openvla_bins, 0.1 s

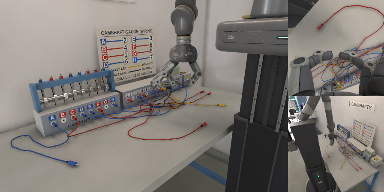R 164 -45 828, 4 94 33, -100 4 -1, 14, tips 0 -20 158, 30 125 157, 0 17 160, -30 124 157. Base. Camera 1255, -4 -94 -33

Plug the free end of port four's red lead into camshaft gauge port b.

128 128 128 128 128 128 24 128 128 128 128 128 128 128 128 128 128 128 128 129 128 131
